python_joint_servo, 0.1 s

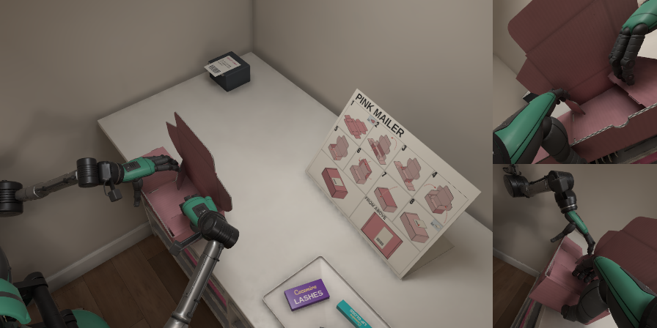R joints 56 39 -39 87 98 -71 -56, 553 -100 858, 5 29 -96, 13 95 29, 60, tips 15 10 125, 21 84 126, 4 85 126, -13 84 121, -27 83 111. L joints 30 21 -34 121 -1 -77 43, 545 73 846, 30 -10 -95, -95 -1 -30, 96, tips 15 31 112, 21 -124 112, 4 -123 114, -13 -124 110, -29 -120 89. Torso joints 191. Base. Camera 287 -713 1820, 39 54 -75, 79 -61 -2
right.servo_j([0.976, 0.672, -0.678, 1.517, 1.706, -1.243, -0.982])
right.gripper.move(0.060)
right.move_thumb(0.015, 0.010, 0.125)
right.move_index(0.021, 0.084, 0.126)
right.move_middle(0.004, 0.085, 0.126)
right.move_ring(-0.013, 0.084, 0.121)
right.move_little(-0.027, 0.083, 0.111)
left.servo_j([0.521, 0.367, -0.587, 2.105, -0.026, -1.351, 0.745])
left.gripper.move(0.096)
left.move_thumb(0.015, 0.031, 0.112)
left.move_index(0.021, -0.124, 0.112)
left.move_middle(0.004, -0.123, 0.114)
left.move_ring(-0.013, -0.124, 0.110)
left.move_little(-0.029, -0.120, 0.089)
torso.move(0.191)
base.move(0.000, 0.000, 0.000)

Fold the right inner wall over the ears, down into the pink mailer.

right.servo_j([0.980, 0.668, -0.680, 1.509, 1.704, -1.246, -0.983])
right.gripper.move(0.059)
right.move_index(0.021, 0.083, 0.126)
right.move_middle(0.004, 0.083, 0.126)
right.move_little(-0.028, 0.086, 0.109)
left.servo_j([0.535, 0.357, -0.584, 2.075, 0.006, -1.366, 0.732])
left.move_index(0.021, -0.124, 0.113)
left.move_middle(0.004, -0.106, 0.119)
